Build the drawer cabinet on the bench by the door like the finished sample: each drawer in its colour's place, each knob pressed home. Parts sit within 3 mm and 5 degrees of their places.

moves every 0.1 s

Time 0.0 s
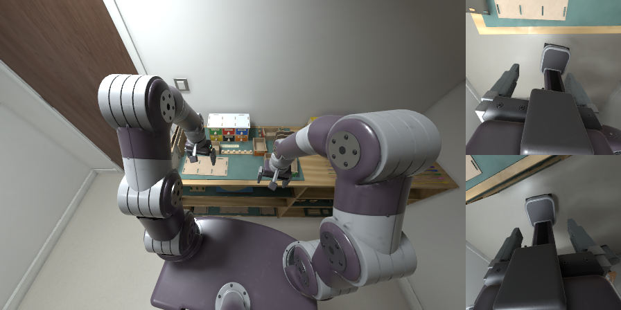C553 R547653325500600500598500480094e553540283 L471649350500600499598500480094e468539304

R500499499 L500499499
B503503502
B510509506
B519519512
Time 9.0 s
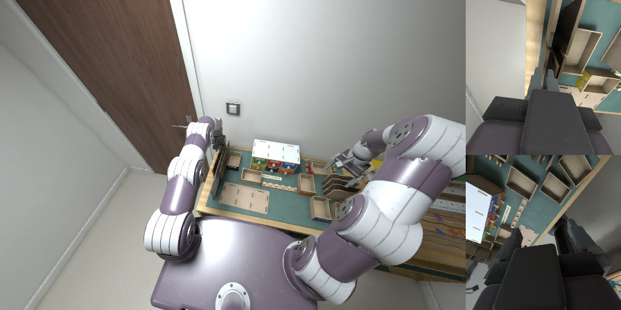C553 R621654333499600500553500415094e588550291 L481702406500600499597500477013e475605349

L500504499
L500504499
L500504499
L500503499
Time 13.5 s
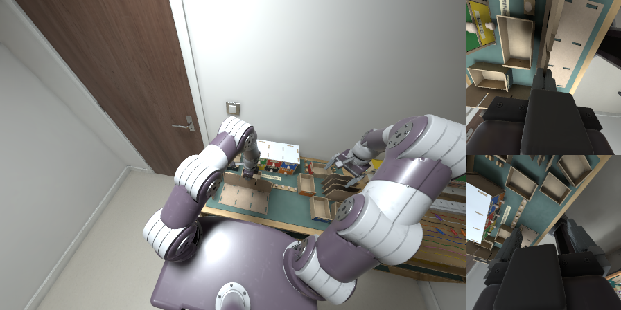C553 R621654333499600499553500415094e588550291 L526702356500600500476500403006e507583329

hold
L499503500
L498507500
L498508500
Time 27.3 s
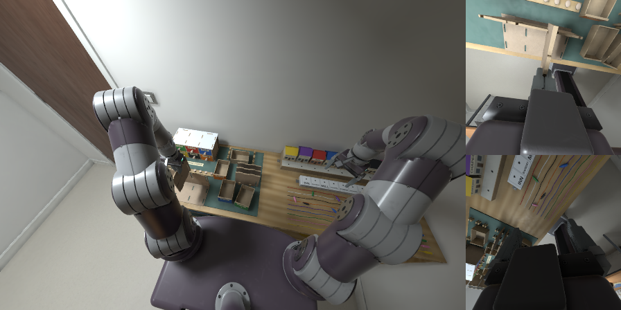C553 R621654333499600499553500415094e589551291 L437670349499600499598501479006e449552317

L502509495499500499500
L503510496
L502505497
hold
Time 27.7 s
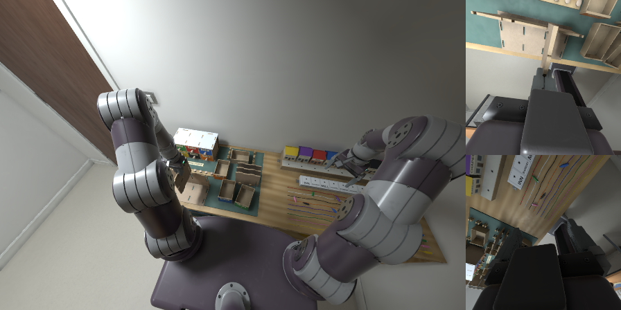C553 R621654333499600499553500415094e589551291 L438674348500600498598500479006e449554319

hold
hold
hold
hold
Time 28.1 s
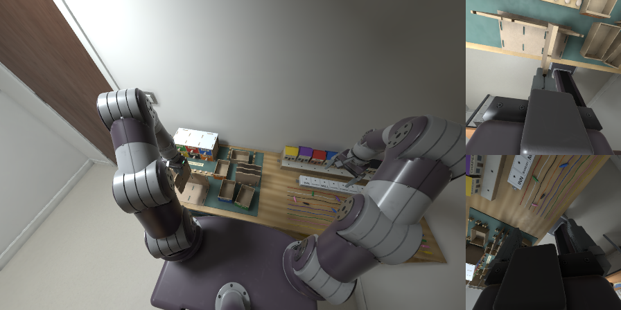C553 R621653333499600500553500415094e589551291 L438674348500600498598500479006e449554319

L501500500
hold
L500499499
hold
hold
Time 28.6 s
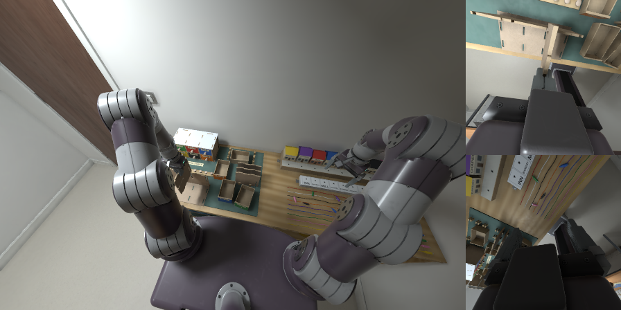C553 R621654333499600499553500415094e589551291 L439674348500600498598500479006e449554319

L500501499
L500503499
L499505499
L499505499
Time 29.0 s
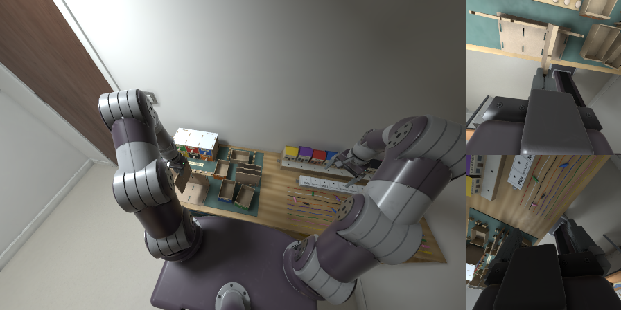C553 R621654333499600499553500415094e588551291 L438675348500600499598500479006e449555319

hold
hold
hold
L500496498
L500492498
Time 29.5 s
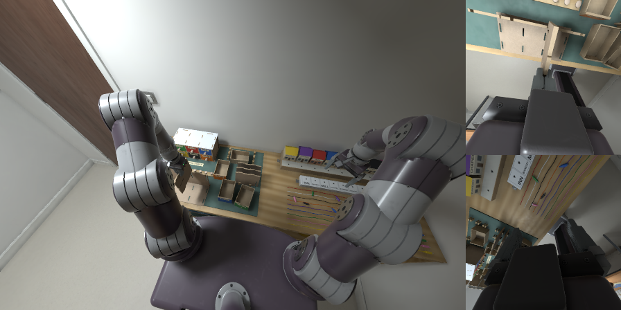C553 R621654333499600499553500415094e589551291 L439675348500600499598500479006e449555319

L500492498
hold
hold
L500499499
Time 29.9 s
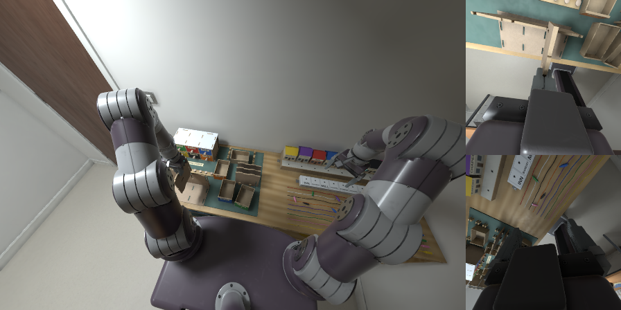C553 R621653333499600499553500415094e589551291 L439673348500600498598500479006e449554318

hold
hold
hold
hold
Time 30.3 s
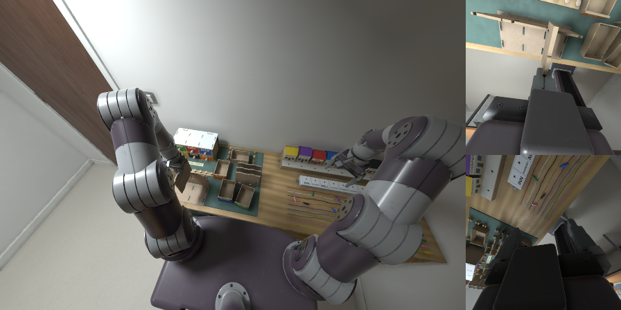C553 R621654333499600499553500415094e589551291 L439673348500600498598500479006e449554318

L499500498499500500500
L498500498497500500500
hold
L499500499
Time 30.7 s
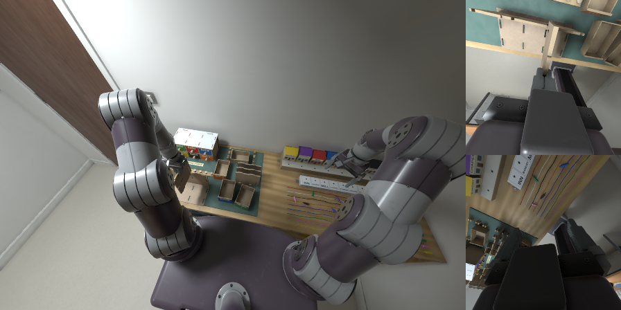C553 R621654333499600499553500415094e589551291 L438674348500600495598499479006e449555319

L500500498500500501500
hold
hold
L500501499
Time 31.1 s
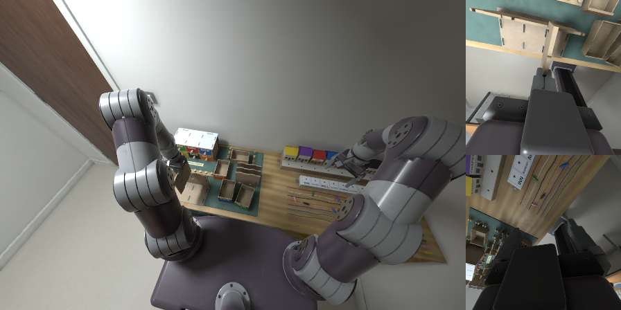C553 R621654333499600499553500415094e589551291 L438674347499600495598500479006e449555319

L501503500
L501504500
L500504500
L500502499500500499500
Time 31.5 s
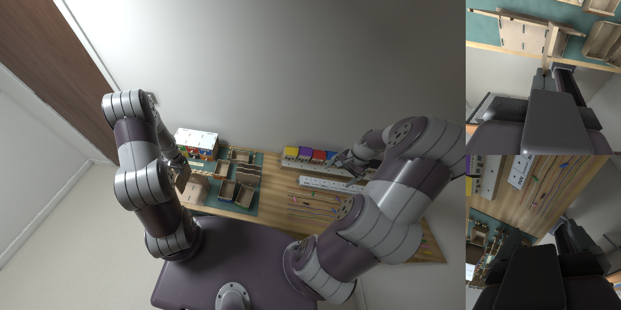C553 R621654333499600499553500415094e589551291 L438676348499600495598500479006e449556321

hold
hold
hold
hold
L500512499
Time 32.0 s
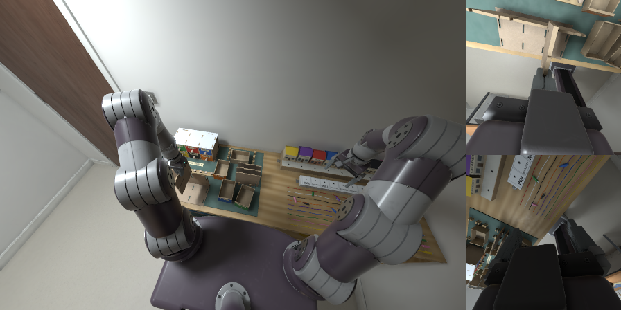C553 R621653333499600499553500415094e589551291 L438676348499600495598500480006e449556321

L500526499
L500533499
L500531499
L500519499
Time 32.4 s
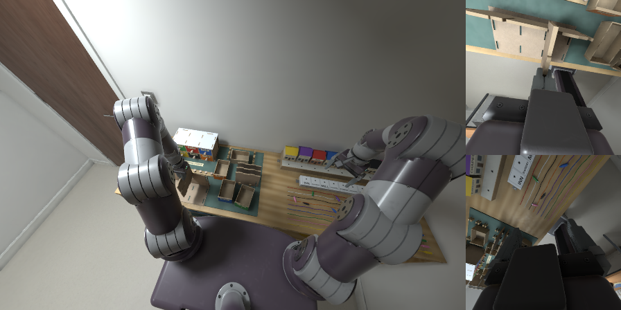C553 R621654333499600499553500415094e589551291 L438688348500600495598499479006e447565327

hold
L500499498
hold
hold
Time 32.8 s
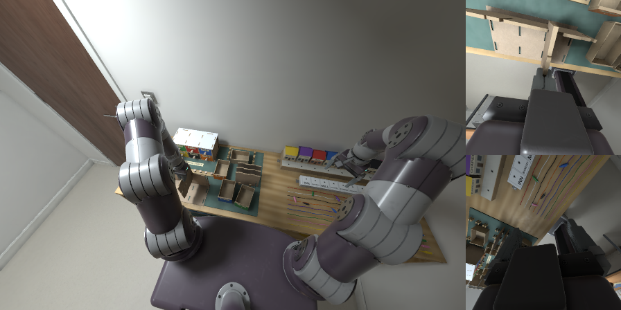C553 R621653333499600500553500415094e589551291 L438690348500600495598499479006e446567328

hold
L500502499
L500505499
L500506499
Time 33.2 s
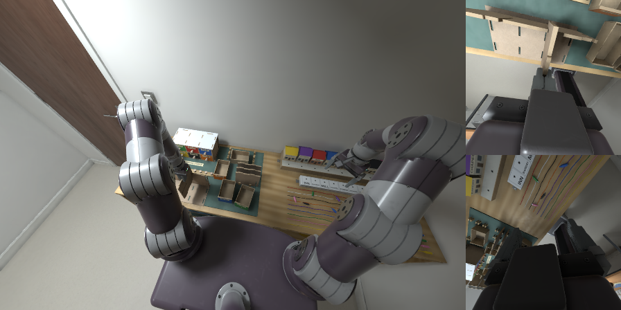C553 R621654333499600499553500415094e589551291 L438691348500600495598499479006e446568329

L500505499
L500503499
hold
hold
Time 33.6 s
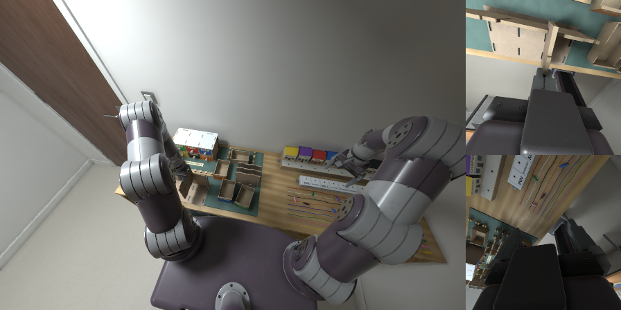C553 R621654333499600499553500415094e589551291 L438693348500600495598499479006e446569330

hold
L500515499
L500531500
L499535499
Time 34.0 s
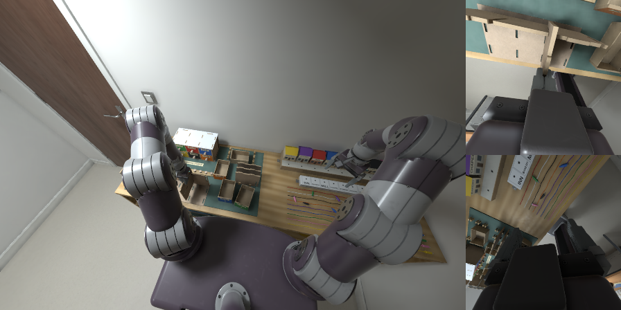C553 R621653333499600500553500415094e589551291 L438701348500600495598499479006e445575333

L499529500
L500519499
L500511499
L500504499
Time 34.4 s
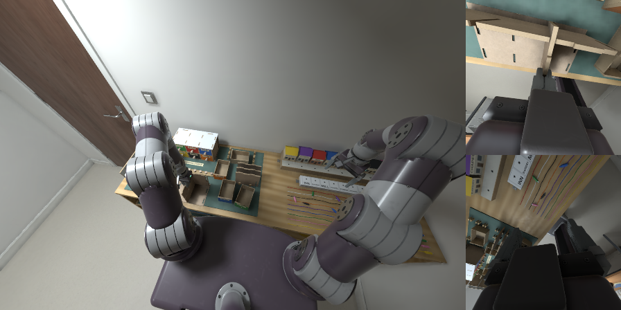C553 R621653333499600500553500415094e589551291 L438709348500600495598499479006e444583336

hold
L500500499
hold
L500501499500500500513
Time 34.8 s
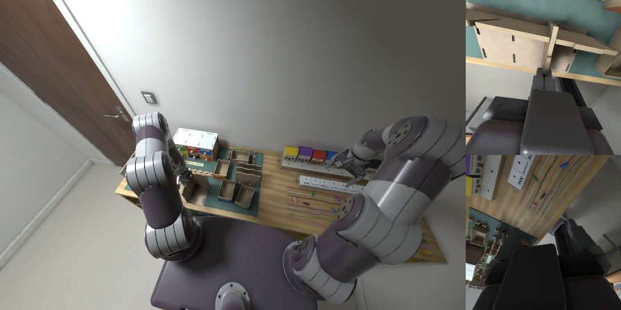C553 R621654333499600499553500415094e589551291 L438709348499600495598499479006e444584336

hold
hold
hold
hold
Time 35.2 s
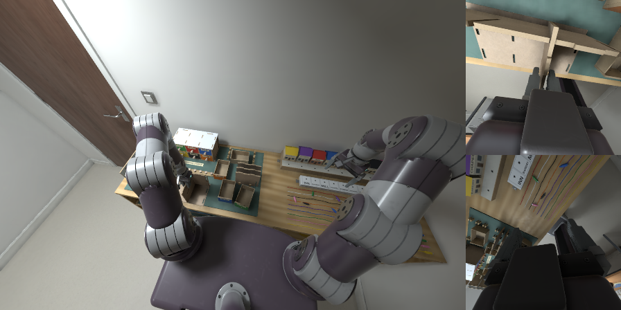C553 R621654333499600499553500415094e589551291 L438710348499600495598500479019e444584336

hold
L500486499
L501475500
L508471503500503500500
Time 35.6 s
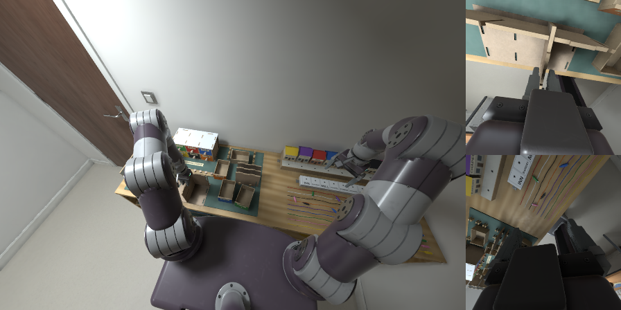C553 R621653333499600499553500415094e589551291 L439703348499600495598500479019e445579334

L517474507499508499500
L531481513498515498500
L543488518497521498500
L549494519497525498500
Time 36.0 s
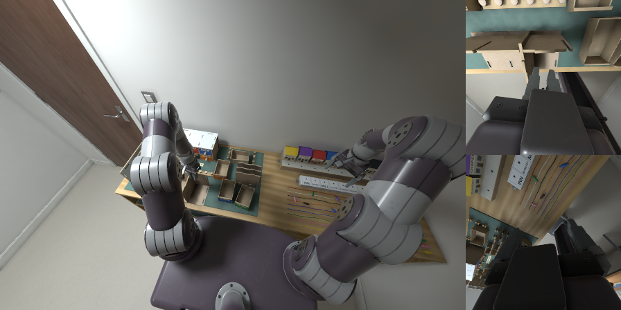C553 R621653333499600499553500415094e589551291 L453696355499600492590497456019e455573335

L551498519497526498500
L551500518498526497500
L551500518499526497500
L551500517500526497500
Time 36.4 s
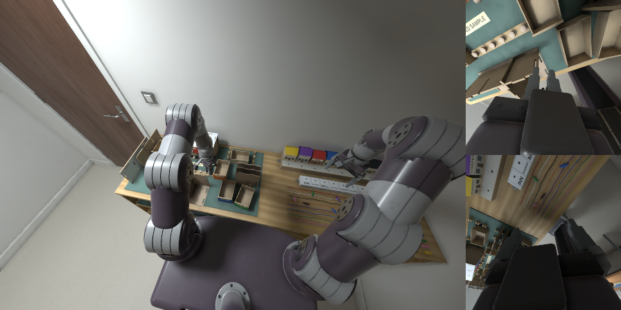C553 R621654333499600499553500415094e588550291 L474696363499599490567493426019e470576338

L552500517500526498500
L552500517501526498500
L553500517501526497500
L553500516502526497500
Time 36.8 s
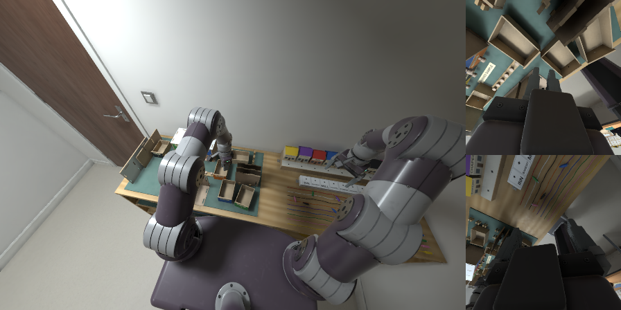C553 R621654333499600499553500415094e588550291 L495696370497600491535492407019e484580338

L552500515502526497500
L552499514503526497500
L552499514504525497500
L553498514505525496500
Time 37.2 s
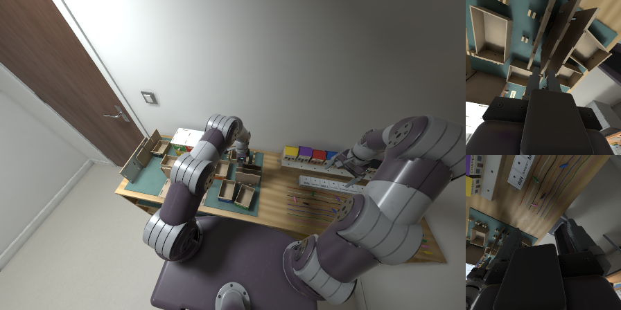C553 R621654333499600500553500415094e588550291 L518696377498600496498496400019e497586337

L549497512505524496500
L531498507503515498500
hold
hold
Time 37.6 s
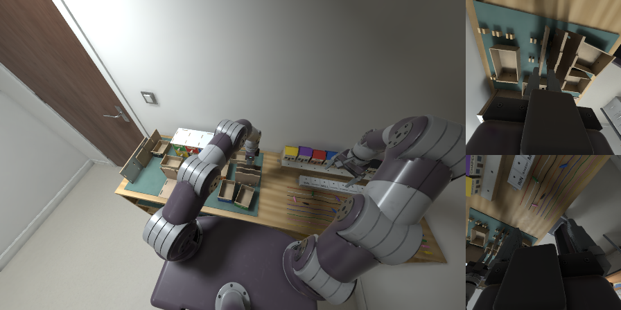C553 R621654333499600499553500415094e588550291 L528695380499600499480499402019e503590335

hold
hold
hold
L499500500
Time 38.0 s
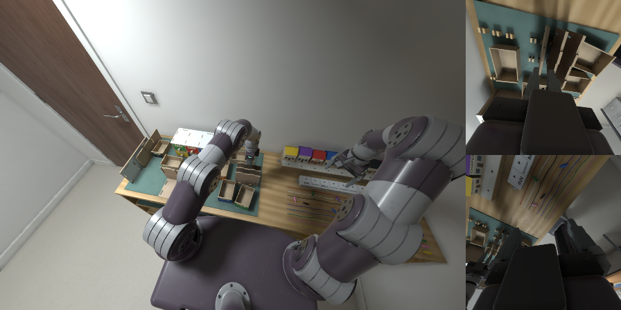C553 R621654333499600499553500415094e588550291 L529695380500600499480499402019e503590335

hold
hold
hold
L495509501
L494519503501501500500
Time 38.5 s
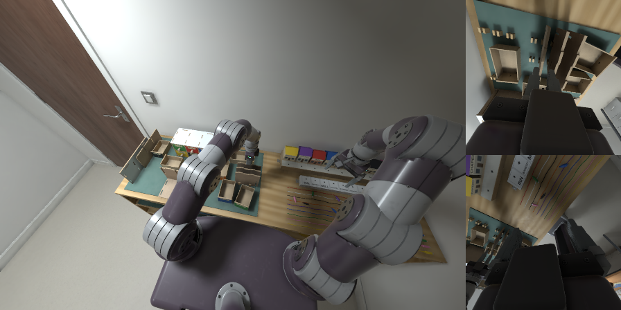C553 R621654333499600500553500415094e588550291 L528697380500600499480499402019e503592336

L495523503
L497521502
L498519500500500500500
L498517499
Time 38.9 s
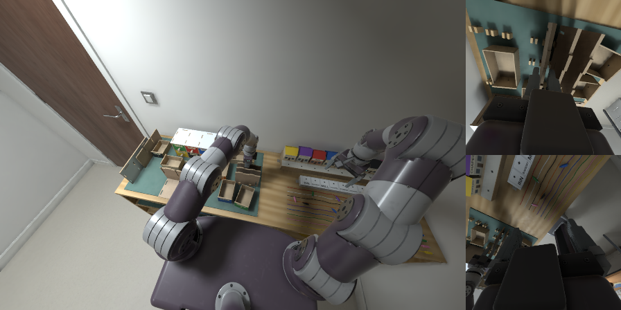C553 R621654333499600499553500415094e588550291 L527707381499600500480499402019e503600338

L499511499
hold
L499499499
L499498499500500500482
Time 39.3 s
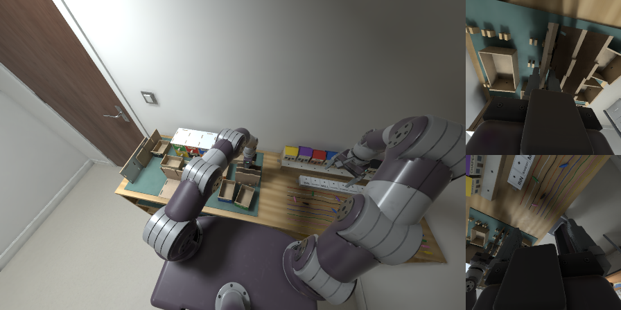C553 R621654333499600500553500415094e588550291 L527710381499600500480500402019e503603338

hold
hold
hold
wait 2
L499486499
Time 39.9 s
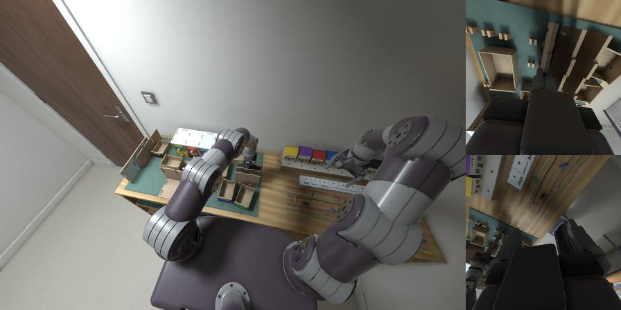C553 R621654333499600499553500415094e588550291 L527709381499600499480499402005e503603338

L497473499
L492466499501497500500
L483468498501492500500
L469469498502486501500
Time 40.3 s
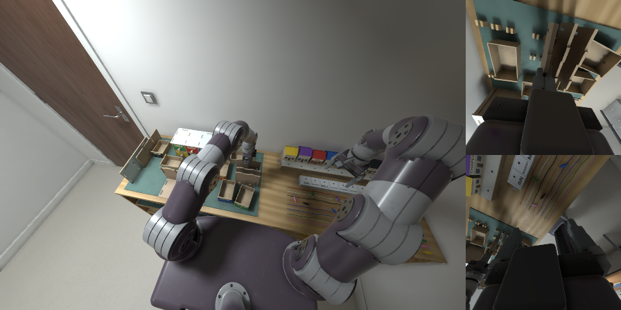C553 R621654333499600499553500415094e588550291 L524698381500600501485501401005e501591337

L457472497502480501500
L452473495503477500500
L452474491502475500500
L453476485501474500500
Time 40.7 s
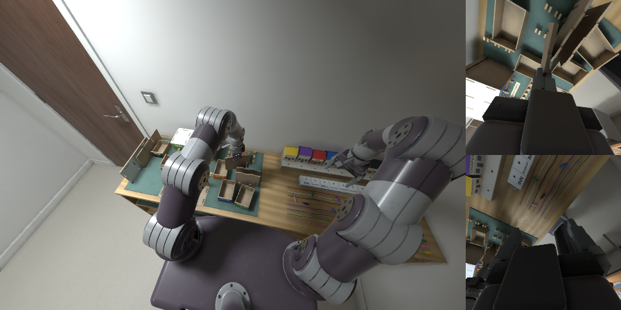C553 R621654333499600499553500415094e588550291 L506687379499600505516505401005e491576334

L456478480500474499500
Re500502501 L459480475499474499500e477470490
L460481472499473499500
L461482471498473499500
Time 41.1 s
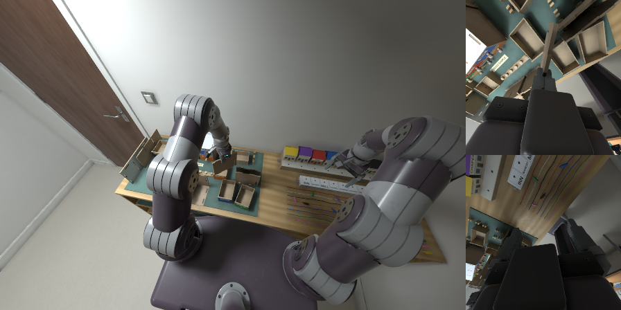C553 R621654333499600500553500415094e588551291 L489678370499600505552505415005e480563329

L462483470498474499500
L464484470499474500500
L464485469499473500500
L465487469499474499500
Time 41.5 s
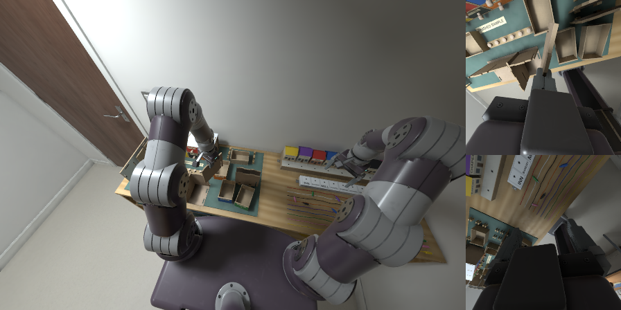C553 R621654333499600499553500415094e588551291 L474672357499600503580503441005e471553321

L466490469499474499500
L468497470498473500500
L471502472497475500500
L481503482498484500500
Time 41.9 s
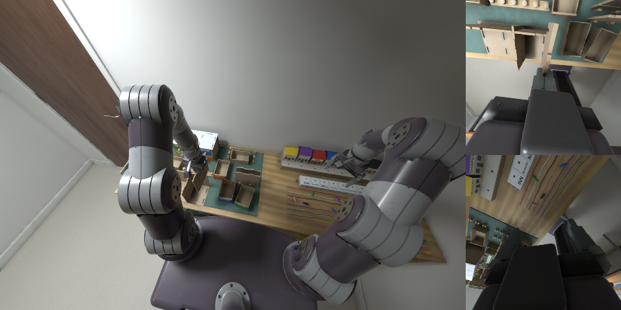C553 R621654333499600500553500415094e589551291 L461670345499600501597501474005e463549315

L492501493
hold
hold
hold
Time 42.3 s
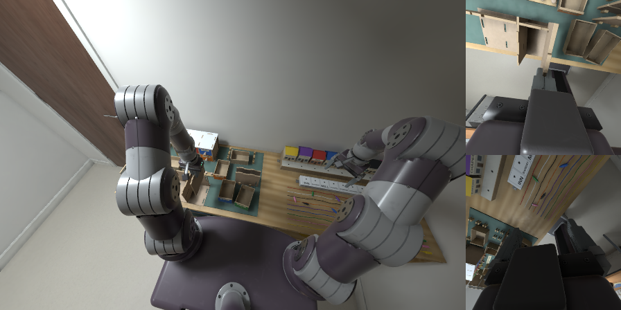C553 R621654333499600499553500415094e588551291 L459670344499600500598501479005e462549315

hold
hold
L500499498
hold
hold
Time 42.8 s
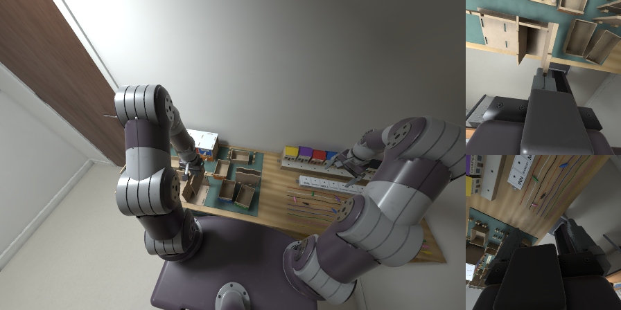C553 R621654333499600499553500415094e588551291 L460670343499600500598501479005e462549315

hold
L502506498
L504512496
L503509496499500499500
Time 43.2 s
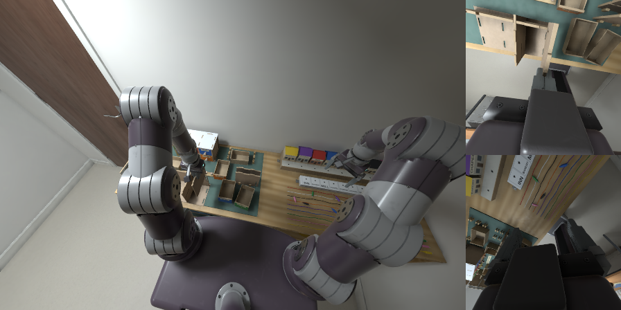C553 R621654333499600499553500415094e588551291 L461674343499600500598501479005e463551317

hold
L500499499
hold
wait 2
L499502499
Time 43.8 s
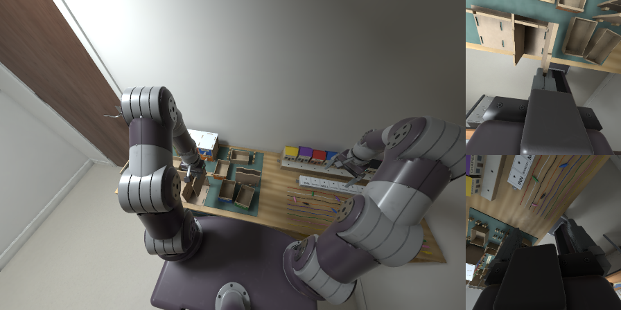C553 R621654333499600500553500415094e588551291 L461674343500600499598500479005e463552318

L499504499
L500505499
L500504499
hold
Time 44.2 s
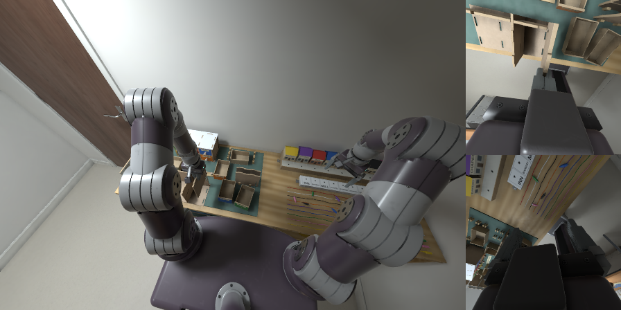C553 R621654333499600499553500415094e588551291 L461676343500600499598500479005e463553319

L499500499
hold
hold
L500513499
L500526499
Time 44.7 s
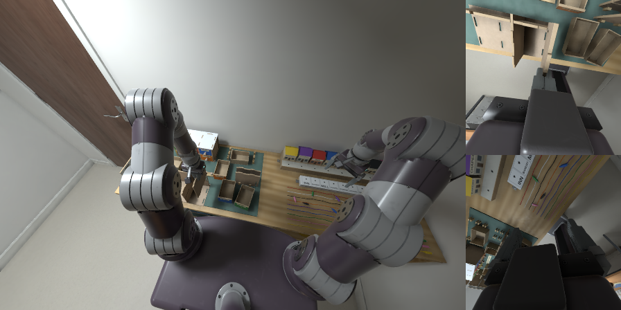C553 R621654333499600500553500415094e588551291 L461678343500600499598500479005e462555321

L499533499
L499530499
L500518499
L500506498
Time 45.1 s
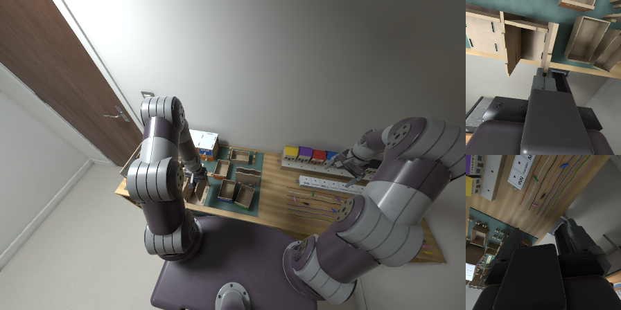C553 R621654333499600499553500415094e589551291 L461690342500600499598500479005e462565328

hold
hold
hold
hold
